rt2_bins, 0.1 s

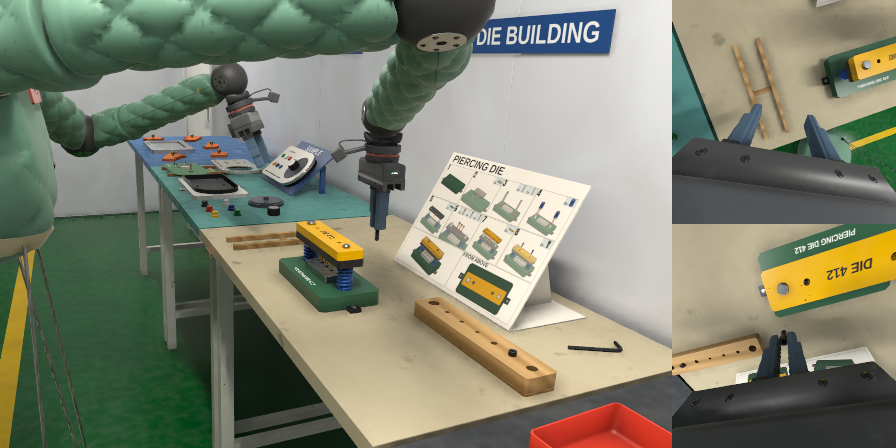R 736 -127 1025, 0 0 -100, 10 100 0, 11. L 659 296 1082, 34 -22 -92, -55 -83 0, 60. Base. Camera 141 -1060 1315, 46 85 -26, 88 -46 4

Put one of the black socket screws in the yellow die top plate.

0 124 142 133 130 128 143 255 128 128 128 128 128 128 116 128 128 128
